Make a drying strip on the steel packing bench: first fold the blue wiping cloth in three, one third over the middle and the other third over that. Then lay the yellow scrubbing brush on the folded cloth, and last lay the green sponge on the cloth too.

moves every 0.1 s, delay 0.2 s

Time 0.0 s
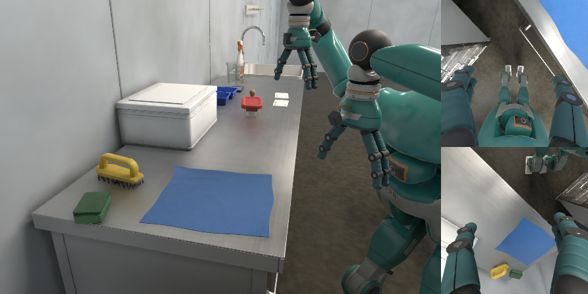C523 R553546492500600500550500413126t500425646i512574647m488574647e585513554 L566575402501600500450500586126t500575645i512426647m488426647e614535348

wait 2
R498500501499499500500
R495500503498497500500
R491500505497494500500e498505505
R488500507497492501500e498506506
R486501508496491501500e495510508
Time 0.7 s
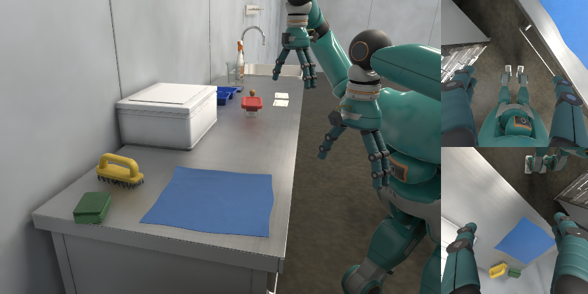C523 R551546492500600498552498415126t500425646i512574647m488574647e584515555 L566575402501600500450500586126t500575645i512426647m488426647e614535348

R482502510494488501500e493514509
R479503511494486501500e491516510
R477505511494484502500e489517509
R475508511494482503500e488518509
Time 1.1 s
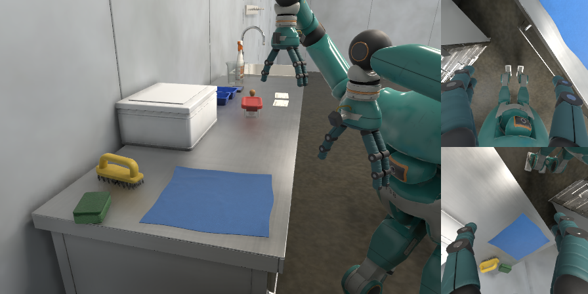C523 R544547496500600491566493425126t500425646i512574647m488574647e582519558 L566575402501600500450500586126t500575645i512426647m488426647e614535348

R473510511494480503500e486520507
R471512510494479503500e483521505
R470516507495477504500e481523503
R470518504495475505500e480522501
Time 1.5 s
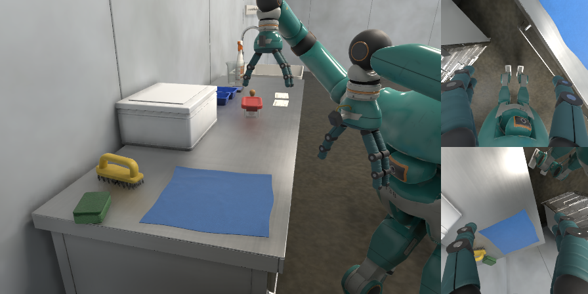C523 R533551501501598481584489448126t500425646i512574647m488574647e576527562 L566575402501600500450500586126t500575645i512426647m488426647e614535348

R470521502496473505500e479522498
R470522498497472506500e477521494
R470523494498471506500e476521490
R472523491499470507500e476517488
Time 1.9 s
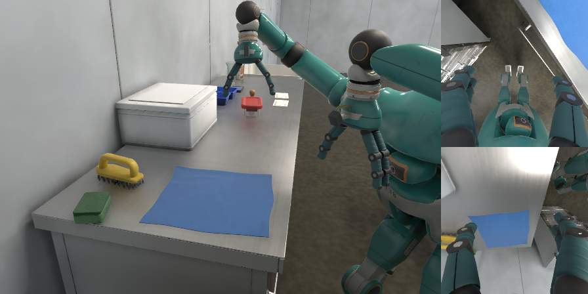C523 R519560502504597474599492485126t500425646i512574647m488574647e567537562 L566575402501600500450500586126t500575645i512426647m488426647e614535348

R474523487500470507500e479512486
R475522485500470507500
R477520483501469507500e477511480
R479520482503470507500e480506479
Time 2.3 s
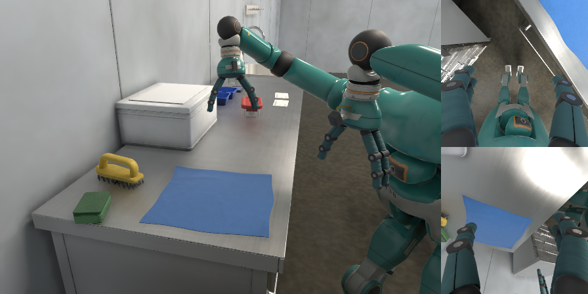C523 R507570497507597475595501531126t500425646i512574647m488574647e556545557 L566575402501600500450500586126t500575645i512426647m488426647e614535348

R481516481504471507500e482502478
R484513481504472507500e483502478
R486511481504473507500e486499479
R487509483505475506500e488497479
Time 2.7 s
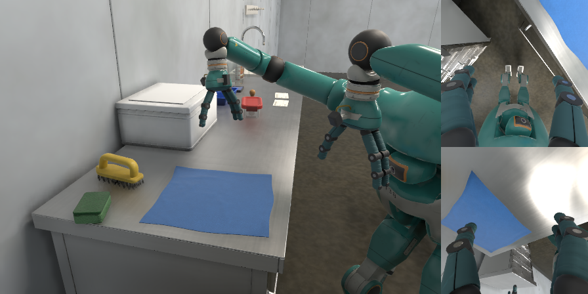C523 R497578489507598484567507574126t500425646i512574647m488574647e545548545 L566575402501600500450500586126t500575645i512426647m488426647e614534348

R488506484505477506500e489497480
R490504486505480505500e491496482
R492503488505483504500e494496485
R493502490504486503500e495497487
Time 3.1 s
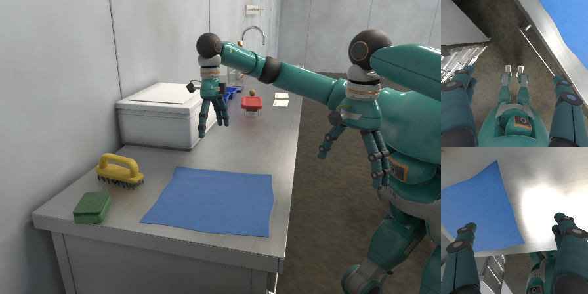C523 R493581482504600492540505592126t500425646i512574647m488574647e541547538 L566575402501600500450500586126t500575645i512426647m488426647e614535348

R494501493503489503500e496497490
R496500495503491502500e498495492
R498500497502495501500e499497495
R499499498500498501500
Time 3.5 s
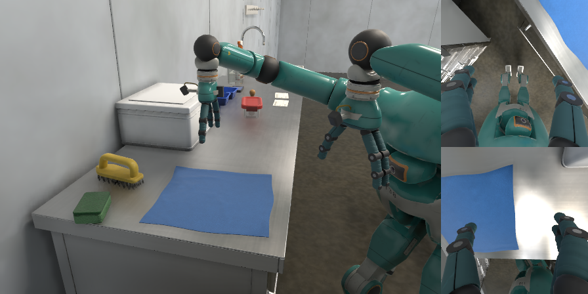C523 R490582479501600499520501598126t500425646i512574647m488574647e538546532 L566575402501600500450500586126t500575645i512426647m488426647e614534348

hold
hold
R496503500t500505500i500495500m500495500 L494504511500503500500t500495500i500505500m500505500
R492506500t500512500i500488500m500488500 L487508522500507500500t500488500i500512500m500512500
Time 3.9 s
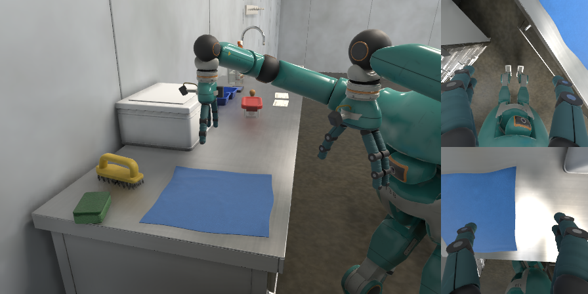C523 R489582478500600500517500599126t500425646i512574647m488574647e538545530 L566575402501600500450500586126t500575645i512426647m488426647e614535348

R488508501t500511500i500489500m500489500 L482512532500511500500t500488500i500512500m500512500
R487509500t500510499i500490499m500490499 L479513538500513500500t500490500i500511500m500511500
R485511499t500507499i500489499m500489499 L478515540500513501500t500493500i500511500m500511500
R483513500t500506500i500489500m500489500 L478516540500513501500t500495500i500511500m500511500
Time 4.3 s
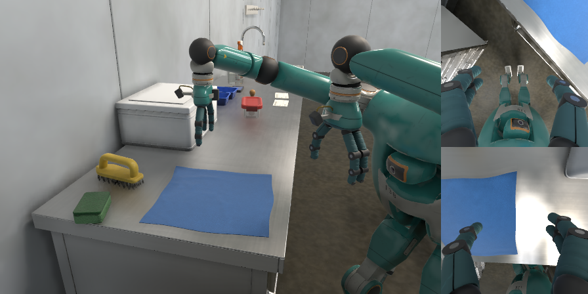C523 R485585478500600500517500599108t500436646i512562647m488562647e537546529 L560579413501600500461500592108t500563646i512438647m488438647e608536355

R483514500t500506500i500488500m500488500 L477516540500513500500t500495500i500511500m500511500
R483514500t500506500i500487500m500487500 L477516540500513500500t500494500i500511500m500511500
R483515500t500507500i500488500m500488500 L478517540500513501500t500492500i500511500m500511500
R484515500t500508500i500488500m500488500 L478517540500513501500t500492500i500511500m500511500
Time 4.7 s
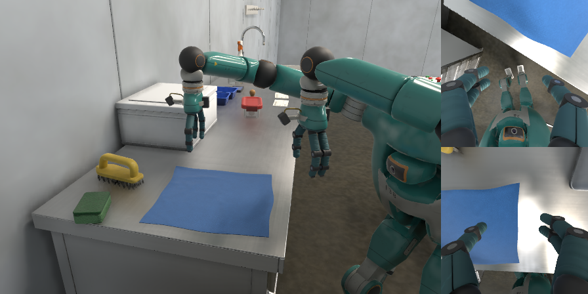C523 R478590478500600500517500599087t500444646i512548647m488548647e535548525 L550586431502600500480500598088t500556646i512451647m488451647e597540372

R485515500t500509500i500488500m500488500 L478518540500512501500t500491500i500512500m500512500
R486514500t500509500i500488500m500488500 L478518539500512501500t500491500i500512500m500512500
R488512500t500509500i500488500m500488500 L479518538501512501500t500491500i500512500m500512500
R491510500t500511500i500488500m500488500 L480517535501511501500t500491500i500513500m500513500
